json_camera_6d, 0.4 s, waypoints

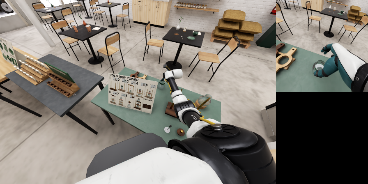R 250 -145 907, -40 36 84, 49 -69 53, 78, tips 15 1 124, 23 93 125, 6 93 125, -10 40 66, -21 39 60. Base. Camera 781, 0 -61 -79
{"arm": {"position": [0.250, -0.145, 0.907], "rotation": [-0.775, -0.623, -0.103, 0.488, -0.694, 0.530], "gripper": 0.078, "thumb": [0.015, 0.001, 0.124], "index": [0.023, 0.093, 0.125], "middle": [0.006, 0.093, 0.125], "ring": [-0.010, 0.040, 0.066], "little": [-0.021, 0.039, 0.060]}, "base": [0.000, 0.000, 0.000]}

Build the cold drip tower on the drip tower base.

{"arm": {"position": [0.256, -0.134, 0.919], "rotation": [-0.773, -0.627, -0.098, 0.493, -0.691, 0.529], "gripper": 0.078, "thumb": [0.015, 0.000, 0.124], "index": [0.023, 0.094, 0.125], "middle": [0.007, 0.093, 0.125], "ring": [-0.010, 0.040, 0.066], "little": [-0.020, 0.039, 0.060]}, "base": [0.000, 0.000, 0.000]}
